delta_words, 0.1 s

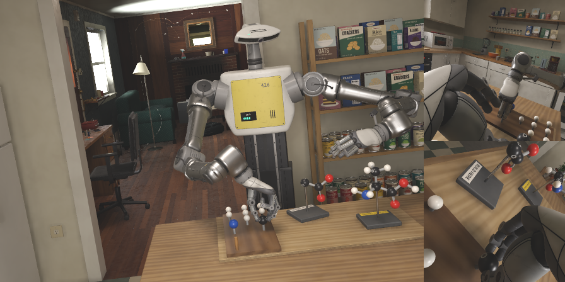R 104 579 1537, -7 98 -16, 98 10 18, 23, tips 15 31 134, 26 71 135, 7 69 135, -11 44 65. L 393 412 1628, -73 60 32, 59 31 75, 47, tips 13 -19 134, 25 -82 135, 7 -83 135, -11 -44 71. Base. Camera 648, -2 19 98, 99 12 0

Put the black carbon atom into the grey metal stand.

R up 9 close 15t501510498i499494498m500497499r500501497 L right 0 close 1t500501499i500500500m500500500r500500499 B500500500
